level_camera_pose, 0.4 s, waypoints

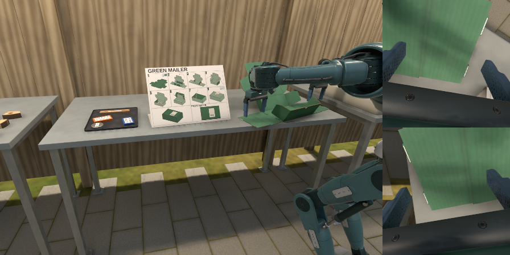R 775 423 1367, -4 100 -1, -88 -4 -48, 110. L 336 424 1123, 4 100 1, -88 4 -48, 110. Base. Camera 475, 0 42 91, 100 -1 0
R694606592496600499412496452110 L584606531504600501412504452110 B500500500

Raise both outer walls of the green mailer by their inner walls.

R694615592496600499412496453110 L584615531504600502412504452110
